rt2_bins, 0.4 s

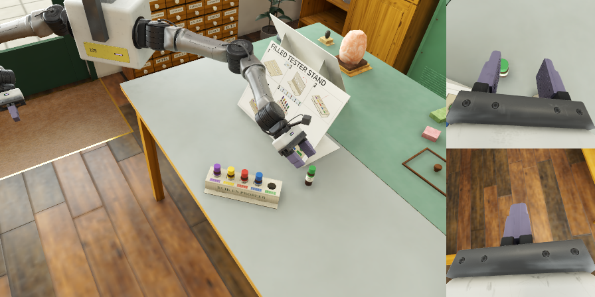R 492 -190 64, 63 61 -48, 70 -71 0, 0. L 468 902 138, 38 77 -51, 90 -44 0, 54. Base. Camera 1296 854 986, -67 -18 -72, -27 96 1

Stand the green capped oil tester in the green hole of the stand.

0 128 128 128 128 128 128 255 121 156 126 128 128 116 107 128 128 128
